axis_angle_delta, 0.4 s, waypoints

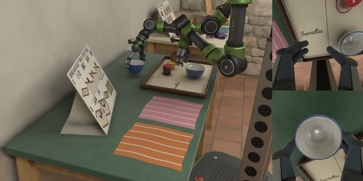R 645 134 81, 17 -2 -98, -12 -99 0, 106, tips 0 -62 146, 12 61 147, -12 60 147. L 354 92 146, 0 0 -100, 0 -100 0, 49, tips 0 33 145, 12 -33 147, -12 -33 146. Base. Camera -333 1601 696, 50 -76 -41, -83 -56 4

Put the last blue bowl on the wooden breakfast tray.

right position: -4.6 -6.7 6.2; rotation: -0.15 0.00 -0.99 3.1; gripper: 9.1; thumb: 0.0 1.1 0.2; index: 0.0 -1.0 0.1; middle: 0.0 -0.9 0.1
left position: 0.0 0.0 0.0; gripper: 4.9; thumb: 0.0 0.0 0.0; index: 0.0 0.0 0.0; middle: 0.0 0.0 0.0
base: 0.0 0.0 0.0
